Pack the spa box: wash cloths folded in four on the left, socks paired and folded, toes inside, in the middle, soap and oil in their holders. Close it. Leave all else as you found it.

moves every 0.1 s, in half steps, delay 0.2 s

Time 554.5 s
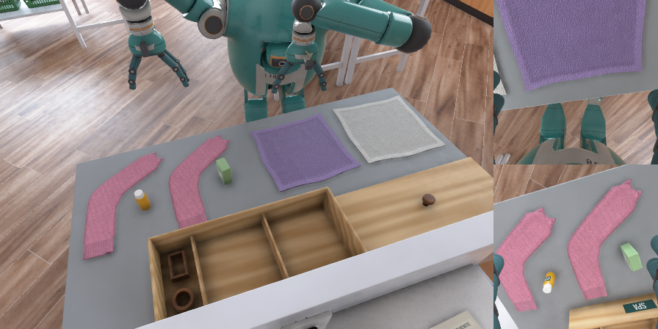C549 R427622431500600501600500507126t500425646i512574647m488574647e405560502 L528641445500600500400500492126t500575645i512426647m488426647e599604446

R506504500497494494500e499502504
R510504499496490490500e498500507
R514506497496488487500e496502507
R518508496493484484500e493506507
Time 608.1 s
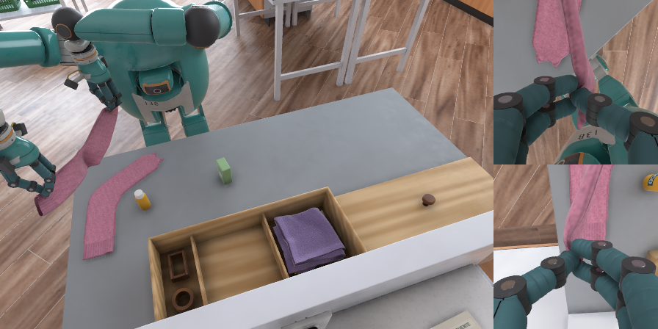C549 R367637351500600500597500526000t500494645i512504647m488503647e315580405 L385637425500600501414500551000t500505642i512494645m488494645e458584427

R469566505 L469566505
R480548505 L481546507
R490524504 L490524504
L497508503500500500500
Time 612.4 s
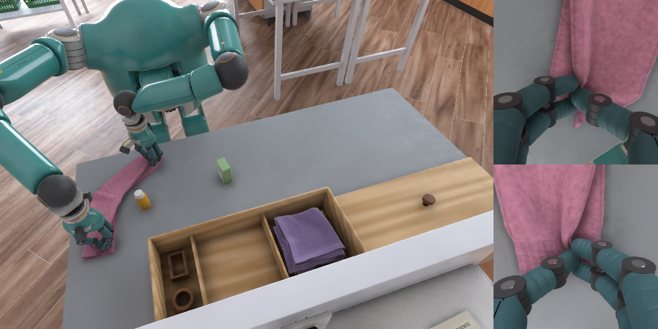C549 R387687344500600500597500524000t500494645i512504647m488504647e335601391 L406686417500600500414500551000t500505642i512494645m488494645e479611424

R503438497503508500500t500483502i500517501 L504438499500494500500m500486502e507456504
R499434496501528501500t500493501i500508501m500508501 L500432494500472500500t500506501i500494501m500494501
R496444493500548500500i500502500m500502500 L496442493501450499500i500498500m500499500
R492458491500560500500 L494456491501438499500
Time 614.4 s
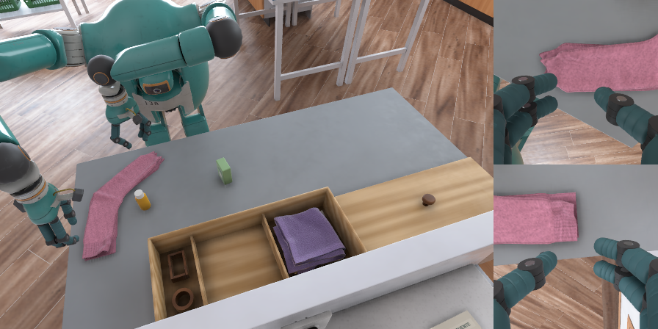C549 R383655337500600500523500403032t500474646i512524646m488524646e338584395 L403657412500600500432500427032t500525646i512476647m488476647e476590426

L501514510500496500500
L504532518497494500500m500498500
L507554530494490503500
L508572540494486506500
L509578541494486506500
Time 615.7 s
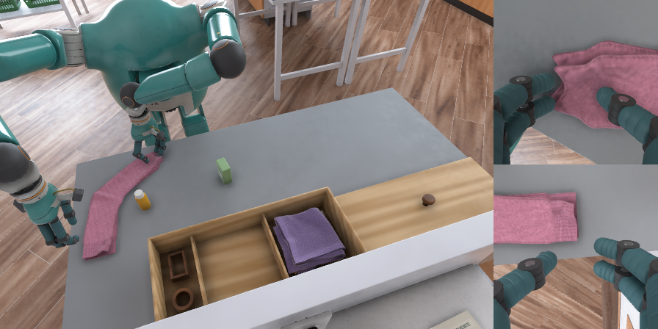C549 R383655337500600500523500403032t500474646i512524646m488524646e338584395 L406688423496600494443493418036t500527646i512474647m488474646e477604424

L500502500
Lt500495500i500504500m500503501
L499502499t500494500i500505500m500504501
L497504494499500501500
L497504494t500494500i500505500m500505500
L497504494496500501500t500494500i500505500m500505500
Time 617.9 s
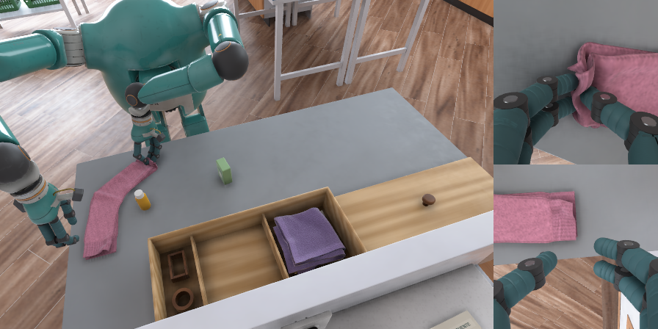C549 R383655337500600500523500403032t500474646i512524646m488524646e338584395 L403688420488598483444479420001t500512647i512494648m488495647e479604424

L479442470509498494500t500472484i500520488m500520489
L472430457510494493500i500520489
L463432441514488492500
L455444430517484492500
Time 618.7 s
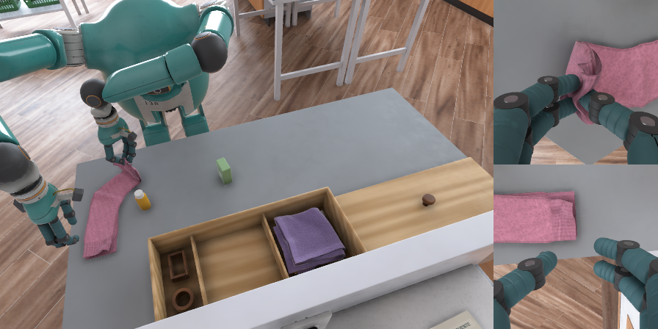C549 R383655337500600500523500403032t500474646i512524646m488524646e338584395 L390669399498600497456496410000t500509645i512495647m488496646e459599424

L463544436491484506500
L470548449493490504500
L478544463
L486538474
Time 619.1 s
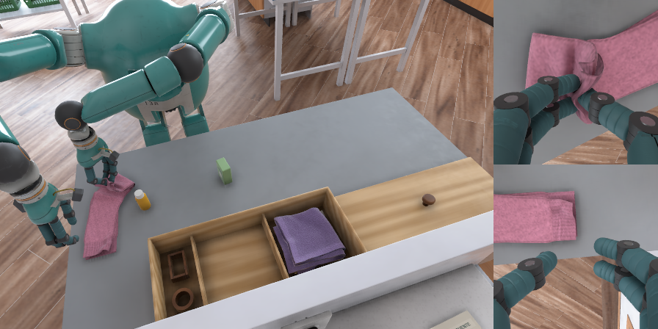C549 R383655337500600500523500403032t500474646i512524646m488524646e338584395 L381675385496600495468494406000t500509645i512495647m488496646e446607425

L493522487
L499508496
hold
hold
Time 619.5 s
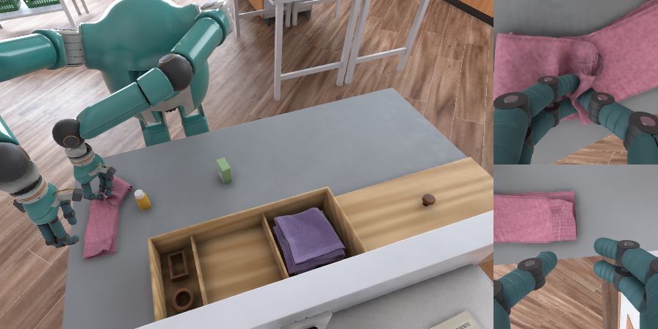C549 R383655337500600500523500403032t500474646i512524646m488524646e338584395 L378682380496600494468493405000t500509645i512495647m488496646e441611426

Rm500501500 Lt500475486i500519490
Lt500484491i500510494m500510494
Lt500502498i500494499m500493499
Lt500514500i500482500m500482500
Lt500517501i500481501m500480501
Lt500516502i500484501m500484501
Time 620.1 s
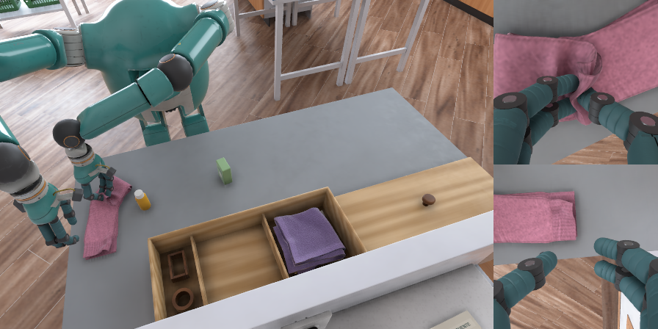C549 R383655337500600500523500403033t500474646i512524646m488525647e338584395 L378682380496600493468492405000t500510644i512492646m488493646e442611425

Lt500507500i500493500m500493500
Lt500501500i500498500
L499500499
L496500490
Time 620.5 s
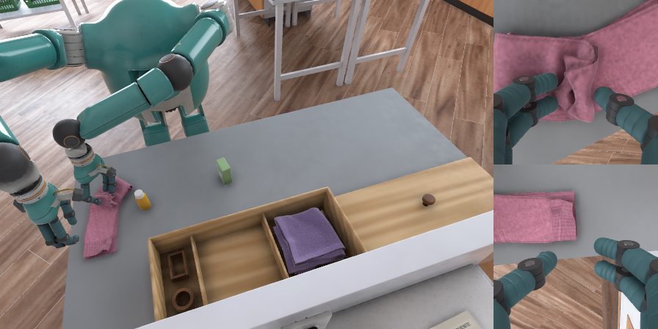C549 R383655337500600500523500403033t500474646i512524646m488525647e338584395 L378682380496600493468492405033t500526646i512475647m488476647e442611425

L493502481
L492502477
L491502476
L489496474
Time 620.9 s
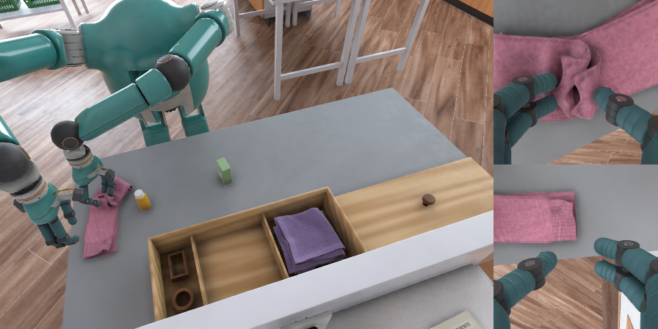C549 R383655337500600500523500403033t500474646i512524646m488525647e338584395 L377682377496600494468492405032t500525646i512475647m488476646e437613427

L488486473
L493460479
L502436487500502500500
L520442498499506499500
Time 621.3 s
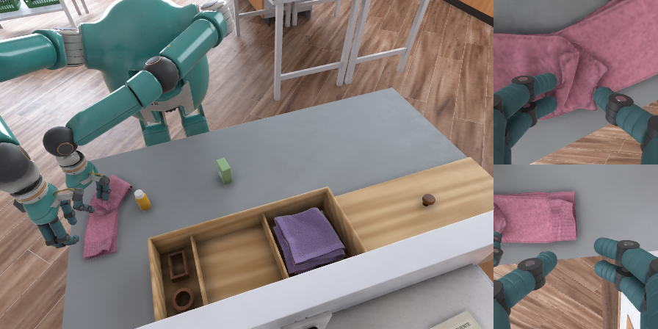C549 R383655337500600500523500403033t500474646i512524646m488525647e338584395 L375680372496600494468493405032t500525646i512475647m488476646e427614431

L535462511499510499500
L544472516500512500500
L551474521501512499500
L567478529501516499500
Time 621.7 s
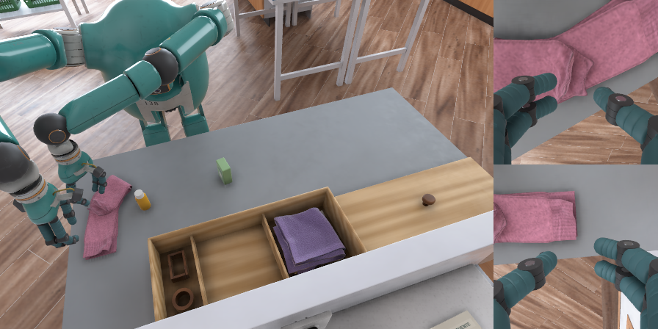C549 R383655337500600500523500403033t500474646i512524646m488525647e338584395 L380669372496600493463492407032t500525646i512475647m488476646e439606426

R500502500 L586482537501522499500
R503516503 L600484543503526497500
R503534506503500500500 L605484546503528497500e620470506
R500560508507500502500 L608482546503528497500
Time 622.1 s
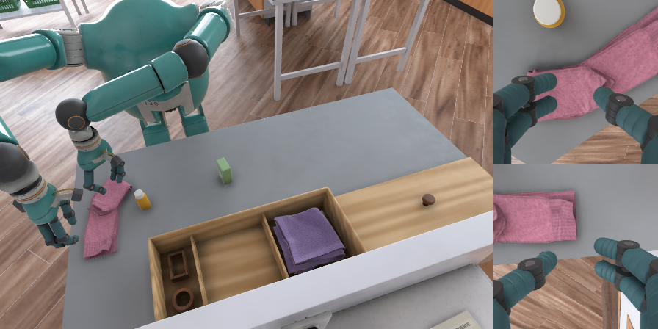C549 R383656337500600500523500403033t500474646i512524646m488525647e337585395 L396664379496600494451493413032t500525646i512475647m488476646e464599423

R500580511508500503500 L608482546503528497500
R501590513507500502500e512538486 L608484546503528497500
R501586510506502500500e512536489 L607482547503528497500
R501572507504500501500 L607482547503528497500
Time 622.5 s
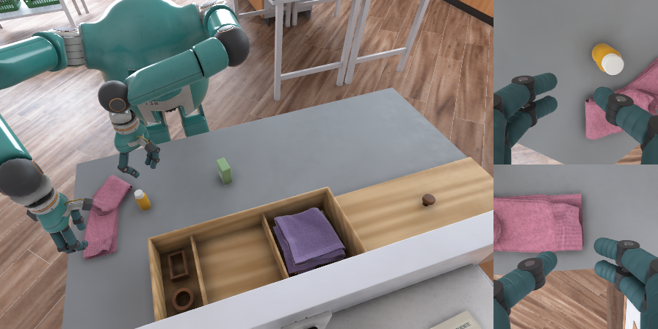C549 R383670339499600505523505403033t500474646i512524646m488525647e339592392 L420660389497600496434495425032t500525646i512475647m488476646e489594429

R500556503 L605480546501528496500
R500550503500500500500 L607484547503528497500
R500538500 L605482546503528497500e585488568
R501522499 L607482544503528497500e578486575
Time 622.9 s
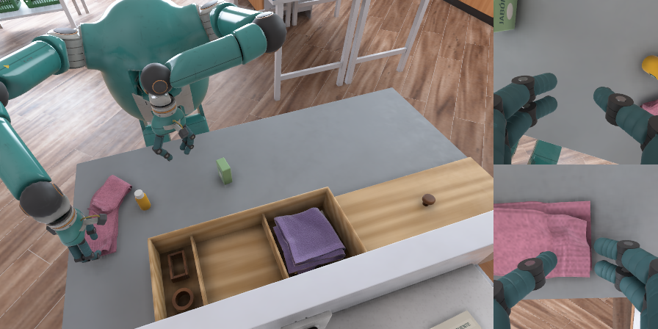C549 R383684340498600508523508403033t500474646i512524646m488525647e341598391 L440657399498600497421496439032t500525646i512475647m488476646e506592437

L605482546503528497500
L600482543501526499500
L594486540503524497500
Ri500501500 L573488530503520497500
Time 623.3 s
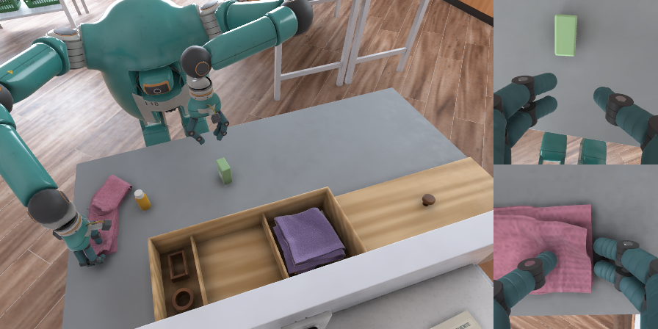C549 R383689340498600507523508403032t500474646i512524646m488524646e342601390 L466652410499600498409498459032t500525646i512475647m488476646e527591458

Rt500500499 L549492519501514499500
Ri500501501 L524496510
L508498503
Rm500501501
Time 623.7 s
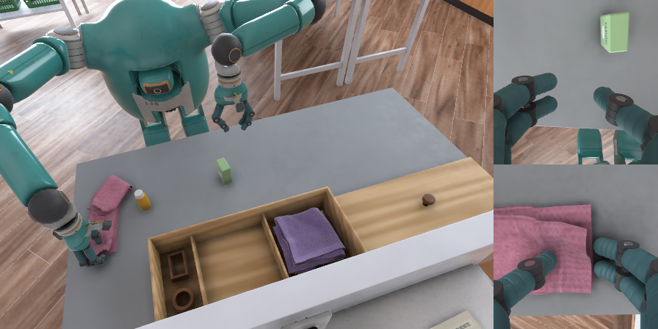C549 R383689340498600507523507403033t500474645i512524646m488524646e342601390 L480650416500600499404500471032t500525646i512475647m488476646e534591469

Ri500502501
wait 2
R499504504503500500500t500504500i500495500m500495500
R497504506
R497506508504500501500m500495500
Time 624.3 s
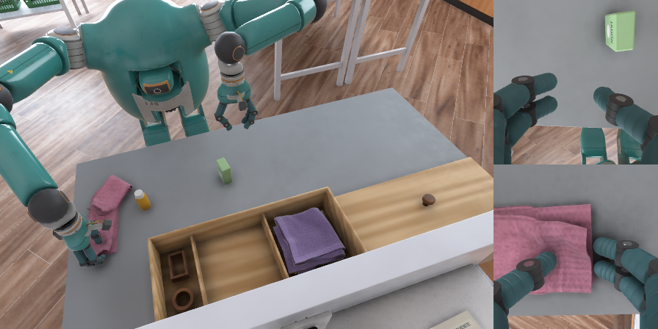C549 R383689340499600507523508403032t500475645i512524647m488524647e341601390 L481650417500600500404500471032t500525646i512475647m488476646e534591469

R497504508506500503500t500504501i500495500m500495500
R497504508i500495500m500495500
R498504507506500500500t500504500i500495500
R497504508507500502500t500505500i500495500m500496500
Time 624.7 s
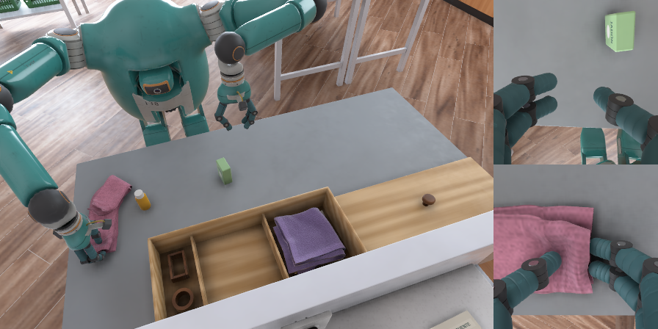C549 R383689342498600509523510403022t500479645i512518646m488518646e342601390 L481650417500600500404500471032t500525646i512475647m488476646e534591469

R497504508507500502500t500505500i500495500m500496500
R498504507508500503500t500505500i500496500m500496500
R497504506511500503500t500505500i500496500m500496500
R497504506511500503500t500505500i500496500m500496500
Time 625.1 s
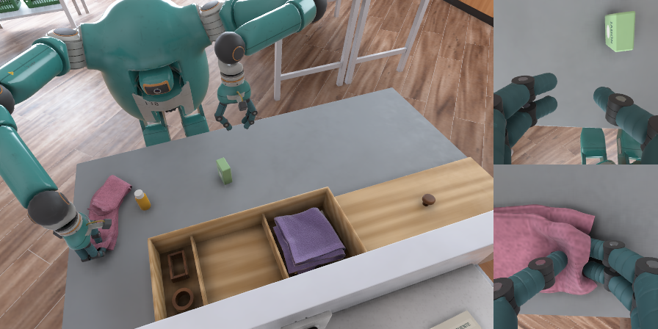C549 R383689343497599514523514404011t500485645i512512646m488513646e342602390 L481650416500600499404500471032t500525646i512475647m488476646e534591469

R497504506510500502500t500505500i500496500
R499504504507500502500t500505500i500496501m500496501
Rt500505500i500496501
Rt500506499i500495500m500496500
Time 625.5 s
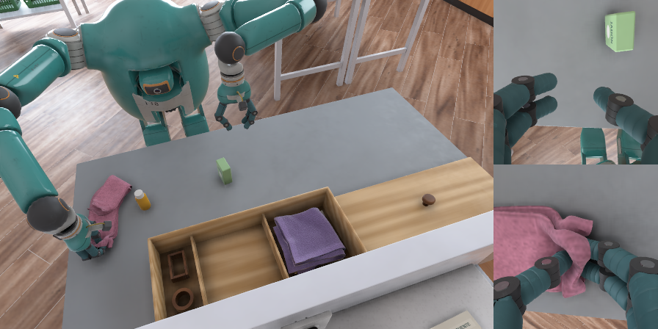C549 R382689344496598521522521405002t500489646i512508647m488510646e345605389 L481650416500600499404500471032t500525646i512475647m488476646e534591469

R499502504t500502499i500493499m500494500
R498484513497500500500i500493499
R497460523494500500500m500493500e466450514
R495432541487504498500t500505498i500497498m500497498e447420523
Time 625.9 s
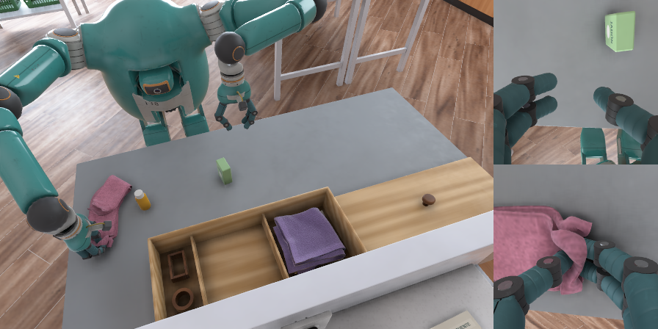C549 R382688345495598520522521405001t500488647i512505648m488507648e344603389 L481650416500600500404500471032t500525646i512475647m488476646e534591469

R493420559483510497500t500514494i500490495m500491495
R491426580480518497500t500524488i500483491m500484491
R491446595480526497500t500528484i500478488m500480489
R491478606484530498500e438450546
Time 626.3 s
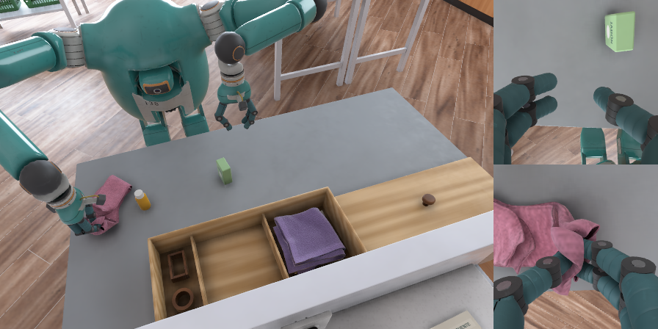C549 R381672357498600508515508402000t500490646i512504647m488505647e329585397 L481650416500600500404500471032t500525646i512475647m488476646e534591469

R492508607492530500500e457470533
R493530596497526500500e473490518
R493542576501518499500e480510505
R495546555503510500500e489526494
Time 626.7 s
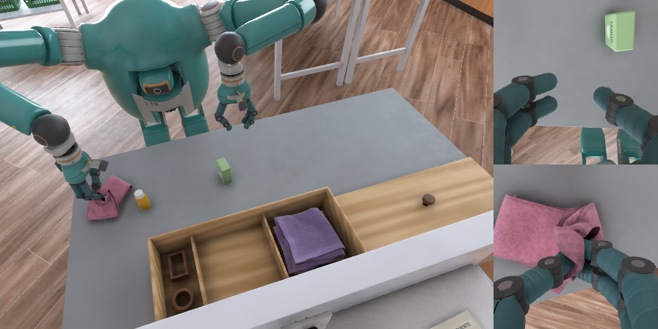C549 R379672379500600499494499400000t500491646i512504647m488504646e318578404 L481650417500600499404500471032t500525646i512475647m488476646e534591469

R497540537
R498522518
R500508506
hold
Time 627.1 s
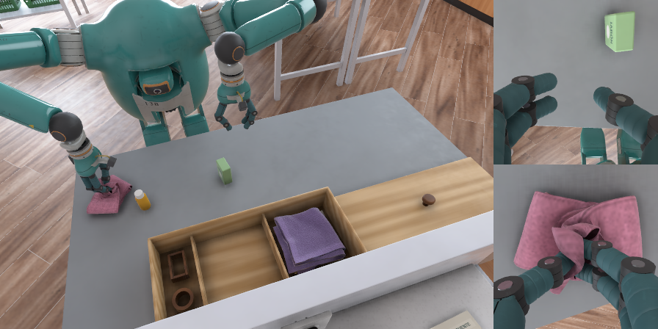C549 R378680387500600500490500401000t500491646i512504647m488504646e317582403 L480650416500600500404500471032t500525646i512475647m488476646e534591469

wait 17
Rt500525486i500480489m500483491
Rt500512493i500493495m500495496
Rt500493498i500512498m500512499
Rt500483499i500518499m500519500
Rt500481501i500521500m500521501
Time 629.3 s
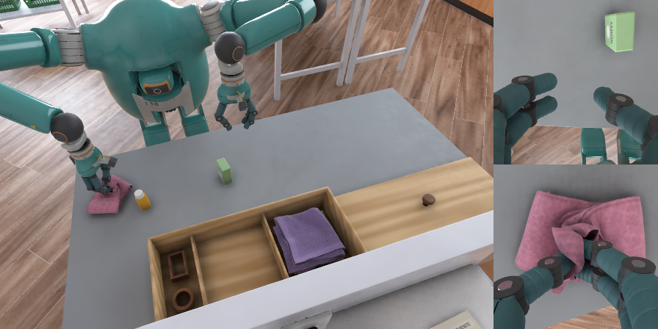C549 R378680387500600500490500401000t500491645i512505647m488505646e317582403 L481650416500600500404500471032t500525646i512475647m488476646e534591469

Ri500515501m500514501
Rt500495501i500507501m500506501
Ri500501500m500501500
R500500503t500501500
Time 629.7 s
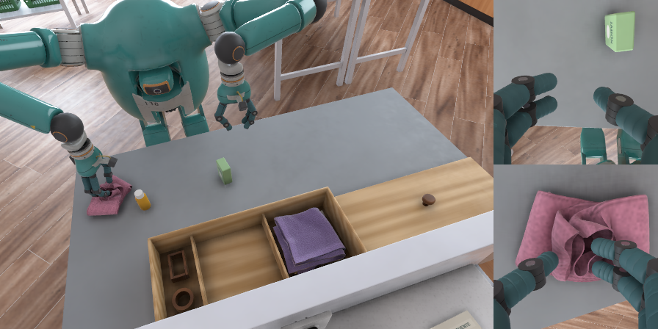C549 R378680387500600501490500401034t500473646i512525646m488525646e317582403 L481650416500600500404500471032t500525646i512475647m488476646e534591469

R501502513
R501502521
R502502526
R502502526
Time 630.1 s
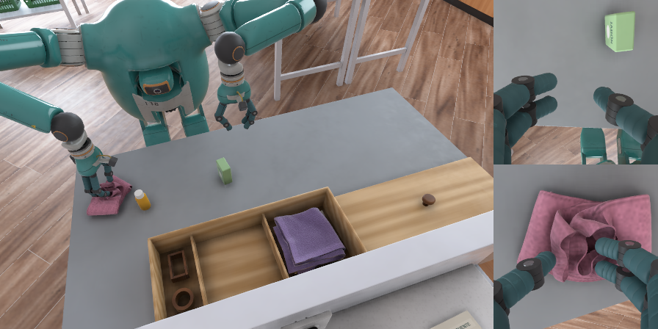C549 R378680389500600501490501401034t500474646i512525646m488525646e317582403 L481650416500600500404500471032t500525646i512475647m488476646e534591469

R504504524
R504498524
R502484528
R501464527499498499500
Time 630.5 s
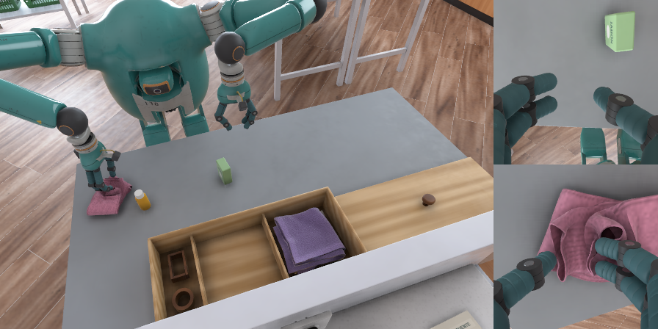C549 R379681395500600500490500401034t500474646i512525646m488525646e317582403 L481650416500600500404500471032t500525646i512475647m488476646e534591469

R502436520499490499500
R500424508500478500500e478470529
R496438499501458501500e481478524
R494460491501440501500e486492514
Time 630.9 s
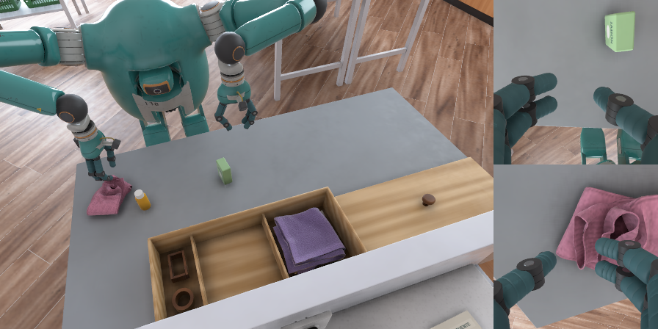C549 R380670399500600499495499400034t500474646i512525646m488525646e313577408 L480650416500600500404500471032t500525646i512475647m488476646e534591469

R495472489501434501500e489500508
R496476487500432500500e490502507
R496476487500432500500e490502507
R495476486500432500500e490500507
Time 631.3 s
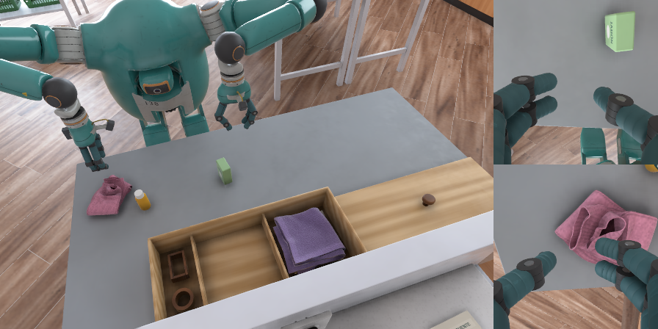C549 R378662398500600500538500407034t500474646i512525646m488525646e310576411 L480650416500600500404500471032t500525646i512475647m488476646e534591469

R495476486500432500500
R495476489499432501500
R495478489499432501500
R495478489500432500500
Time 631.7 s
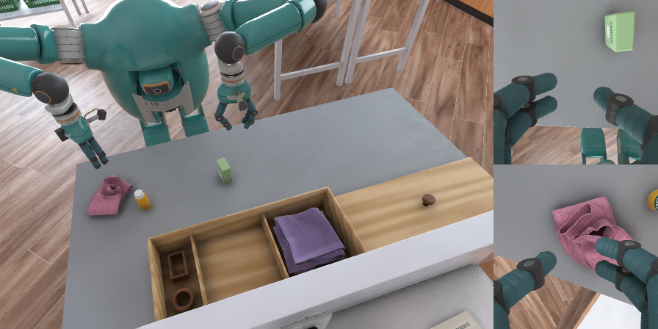C549 R377656395501600500579500438034t500474646i512525646m488525646e307577412 L481650416500600499404500471032t500525646i512475647m488476646e534591469

R495478489500436500500
R496480490500444500500e500494506
R497486491500458500500e501494504
R500490494499472501500
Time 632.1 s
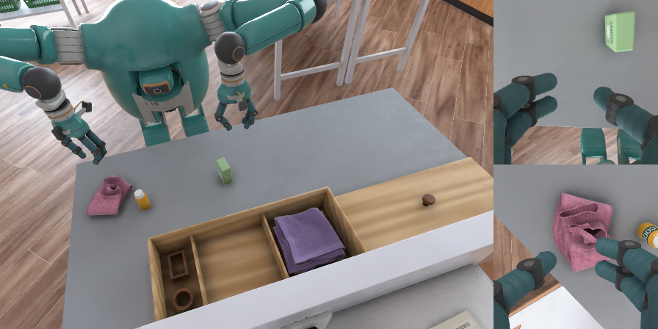C549 R376651392501600500598499482034t500474646i512525646m488525646e306577413 L480650416500600500404500471032t500525646i512475647m488476646e534591469

hold
hold
hold
R502520487t500502499m500499500
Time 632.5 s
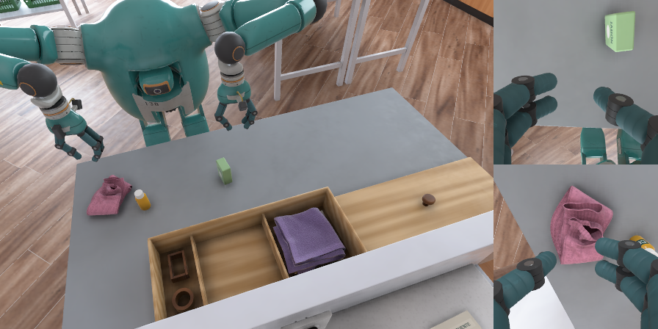C549 R376650391500600500600500499034t500474646i512525646m488525646e306577413 L480650416500600500404500471032t500525646i512475647m488476646e534591469

R505542473t500506498i500497499m500497499
R509566455501502499500t500502500i500499500m500499500
R512584444t500505499i500496499m500497499
R512594446500502500500t500497501i500500501m500500501e539528460
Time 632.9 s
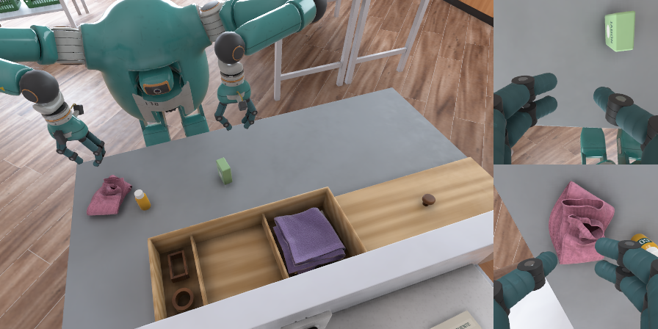C549 R377656387500600500600500499030t500477645i512524646m488524646e309579410 L480650416500600499404500471032t500525646i512475647m488476646e534591469

R509590458e537530464
R505580476e529530472
R503570497500502500500
R504540524
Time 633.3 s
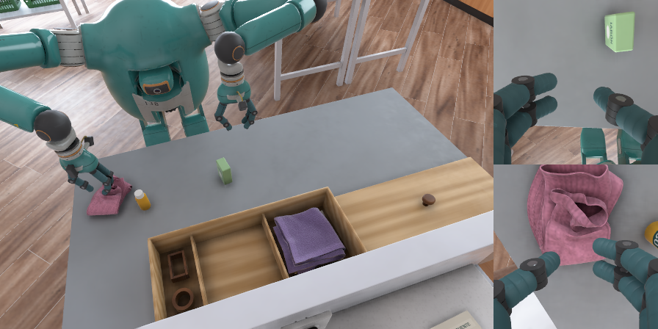C549 R379675377500600501600500498031t500476645i512524647m488524647e317586402 L481650416500600499404500471032t500525646i512475647m488476646e534591469

R505514545
R505502554
R506500555
R506500555
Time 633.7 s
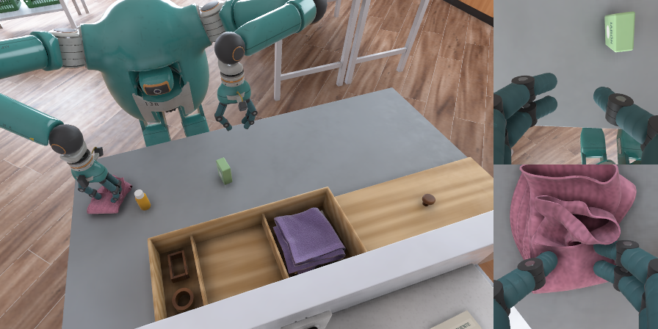C549 R380683383500600501600500497032t500475645i512524647m488524647e317588401 L480650416500600499404500471032t500525646i512475647m488476646e534591469

R505498554e503490503
R505498551e507488502
R505500543
R502502526
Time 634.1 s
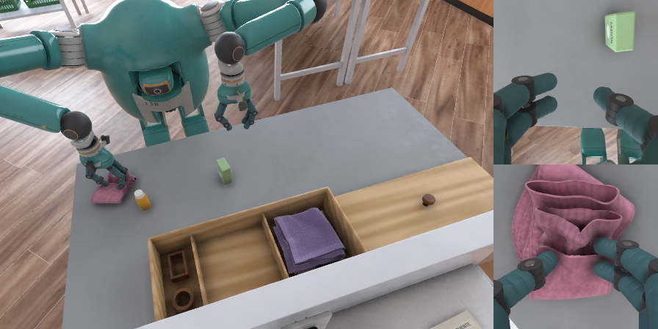C549 R381683395500600500600500497032t500475645i512524647m488524647e317586402 L481650416500600499404500471032t500525646i512475647m488476646e534590469

R501500507
hold
hold
hold
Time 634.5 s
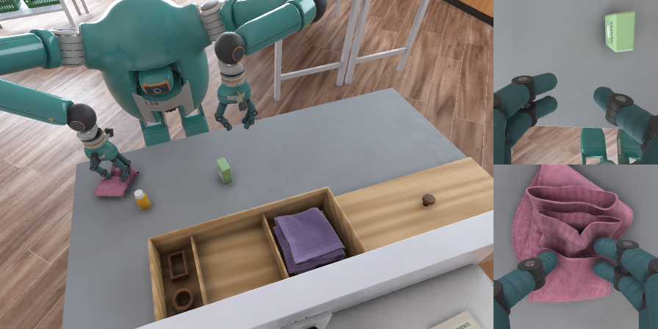C549 R382683400500600501600500497032t500475645i512524647m488524647e317586401 L480650416500600500404500471032t500525646i512475647m488476646e534591469

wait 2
R500496500i500501500m500501500
R499478501t500491500i500509500m500509500
R497458503t500483500i500517500m500518500
R496452507497500500500t500476500i500524500m500524500
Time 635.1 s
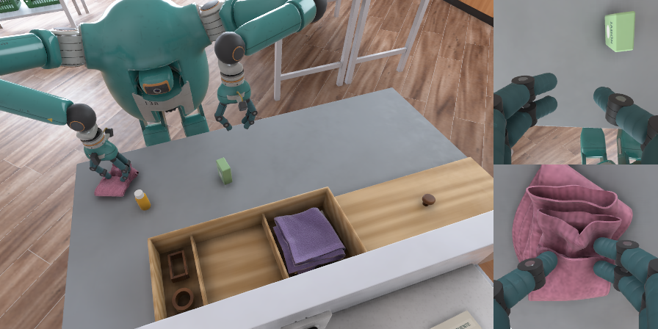C549 R381681400500600501600500497035t500473646i512526647m488525647e317585402 L481650416500600500404500471032t500525646i512475647m488476646e534591469

R491456511497502500500t500473500i500527500m500527500
R493474507t500473500i500526500m500526500
Rt500480500i500523499m500523499
R500500500i500515499
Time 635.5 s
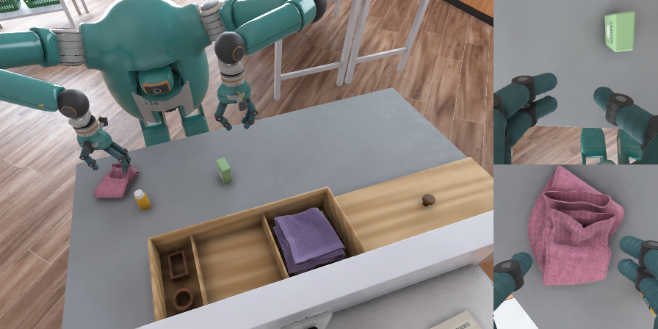C549 R380672401500600499600500496095t500443646i512555648m488555648e312582406 L480650417500600499404500471032t500525646i512475647m488476646e534591469

Rt500492499
Rt500495499
hold
Rt500499500
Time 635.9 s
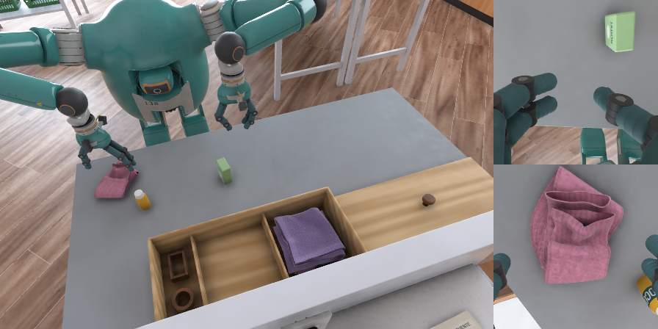C549 R380672401500600500600500496123t500429646i512570647m488569647e312582406 L481650416500600500404500471032t500525646i512475647m488476646e534591469

R500504500
R500520500t500501500
R500540500t500501500
R500554500e519518482
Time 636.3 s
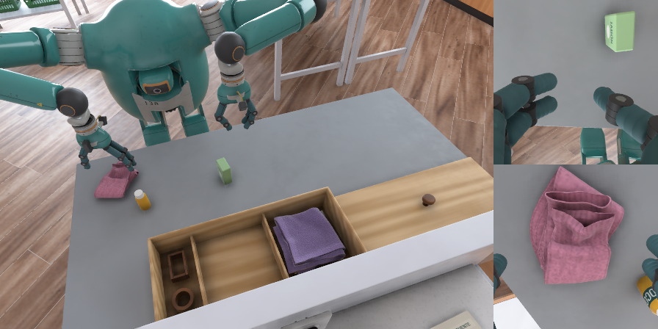C549 R380674401500600500600500496124t500428645i512570647m488569647e313582405 L481650416500600499404500471032t500525646i512475647m488476646e534591469

R499558501501500501500
R499554501
R500544500
R500526500
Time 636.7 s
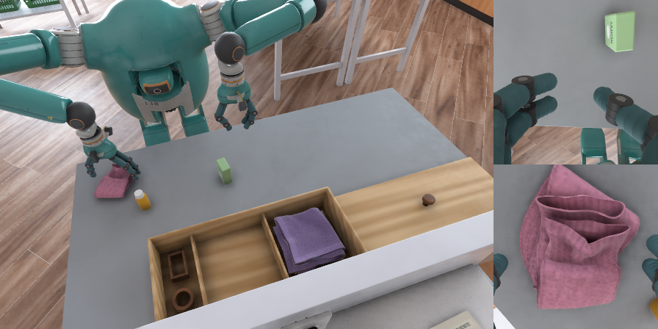C549 R380686402499600500600501496123t500429645i512570647m488569647e317587401 L481650416500600500404500471032t500525646i512475647m488476646e534591469

hold
hold
hold
hold
Rt500505500i500496500m500496500
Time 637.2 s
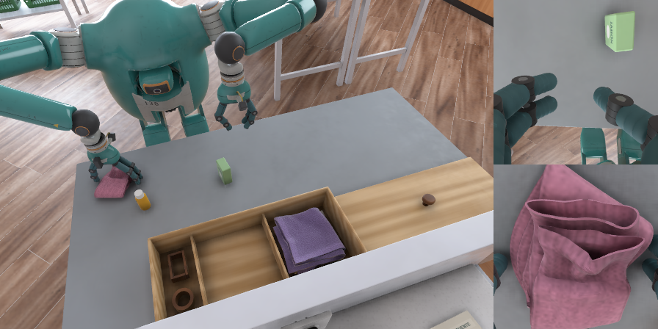C549 R380689402499600500600501496123t500429645i512570647m488569647e318589400 L481650416500600499404500471032t500525646i512475647m488476646e534591469

Rt500512500i500488500m500488500
Rt500512500
Rt500509500i500489500m500489500
Rt500506500i500489500m500489500
Rt500505500i500489500m500489500
Rt500505500i500489500m500489500
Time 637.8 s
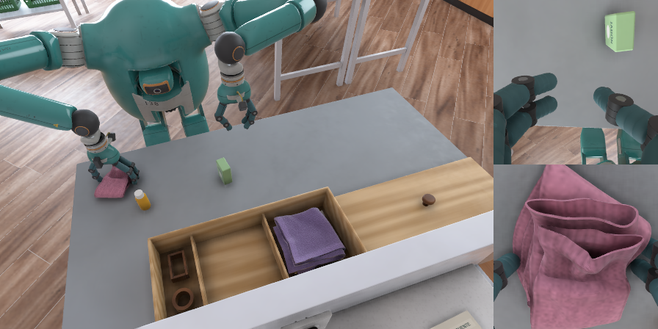C549 R380689402499600500600501496097t500442646i512556647m488556647e318589400 L481650416500600500404500471032t500525646i512475647m488476646e534591469

Rt500507500i500489500m500489500
Rt500508500i500489500m500488500
Rt500509500i500488500m500488500
Rt500509500i500488500m500488500
